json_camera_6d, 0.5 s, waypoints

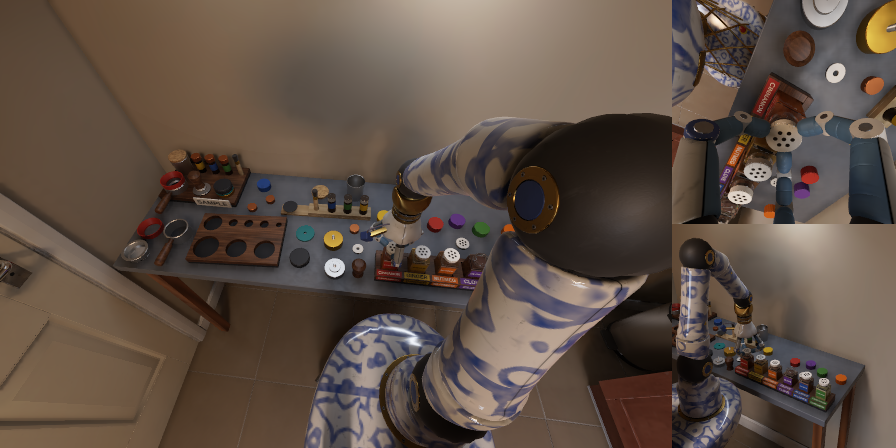R 147 66 689, 0 58 81, 12 -81 58, 33, tips 0 -25 131, 22 11 132, -21 12 132. Base. Camera 1519, 0 -58 -81
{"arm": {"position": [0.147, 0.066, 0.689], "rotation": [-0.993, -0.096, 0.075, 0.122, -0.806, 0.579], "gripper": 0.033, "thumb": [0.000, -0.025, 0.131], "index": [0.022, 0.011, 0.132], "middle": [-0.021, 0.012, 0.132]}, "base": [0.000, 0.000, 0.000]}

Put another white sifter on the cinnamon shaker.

{"arm": {"position": [0.147, 0.069, 0.694], "rotation": [-0.993, -0.096, 0.075, 0.122, -0.806, 0.579], "gripper": 0.031, "thumb": [0.000, -0.025, 0.131], "index": [0.022, 0.011, 0.131], "middle": [-0.020, 0.012, 0.131]}, "base": [0.000, 0.000, 0.000]}
